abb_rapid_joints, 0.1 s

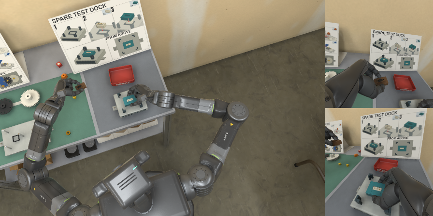R joints 79 53 -76 117 -123 46 -93, 514 -75 48, 0 67 -75, 100 -1 -1, 21, tips 15 22 124, 15 72 125, 7 45 63, -10 42 56, -22 42 51. L joints 68 36 -33 105 56 -78 73, 591 122 178, 16 -69 -71, -98 -21 -1, 8, tips 15 -31 124, 16 -64 125, 6 -45 63, -10 -43 56, -22 -42 51. Torso joints 212. Base. Camera 0 -53 1304, 32 -11 -94, -33 -94 0
T_ROB_R: MoveAbsJ [79.1,52.8,-75.9,116.9,-123.4,45.9,-93.5], vmax, fine, tool0;
T_ROB_R: g_MoveTo 21.4;
T_ROB_R: Set_thumb [14.6,22.0,123.9];
T_ROB_R: Set_index [15.1,72.1,125.1];
T_ROB_R: Set_middle [6.7,44.7,62.7];
T_ROB_R: Set_ring [-10.4,42.4,55.9];
T_ROB_R: Set_little [-22.0,42.0,51.1];
T_ROB_L: MoveAbsJ [68.0,36.0,-32.6,104.6,55.8,-77.5,72.8], vmax, fine, tool0;
T_ROB_L: g_MoveTo 8.5;
T_ROB_L: Set_thumb [15.0,-30.9,123.7];
T_ROB_L: Set_index [16.0,-64.1,125.0];
T_ROB_L: Set_middle [6.4,-44.7,62.9];
T_ROB_L: Set_ring [-10.5,-43.0,55.6];
T_ROB_L: Set_little [-22.0,-41.8,51.1];
Set_torso [211.9];
Set_base [0.0,0.0,0.0];

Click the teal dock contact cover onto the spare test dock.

T_ROB_R: MoveAbsJ [79.1,52.7,-76.0,116.8,-123.5,45.9,-93.5], vmax, fine, tool0;
T_ROB_R: g_MoveTo 6.4;
T_ROB_R: Set_thumb [20.7,64.3,105.9];
T_ROB_R: Set_index [22.4,26.6,103.2];
T_ROB_R: Set_ring [-10.6,42.6,55.6];
T_ROB_R: Set_little [-21.6,41.9,51.0];
T_ROB_L: MoveAbsJ [68.1,36.0,-32.6,104.6,55.8,-77.5,72.8], vmax, fine, tool0;
T_ROB_L: g_MoveTo 0.0;
T_ROB_L: Set_thumb [16.9,-48.8,117.8];
T_ROB_L: Set_index [18.2,-46.8,118.8];
T_ROB_L: Set_middle [6.3,-44.7,62.8];
T_ROB_L: Set_ring [-10.7,-43.3,55.3];
T_ROB_L: Set_little [-21.4,-41.1,51.2];
Set_base [0.1,0.2,0.0];
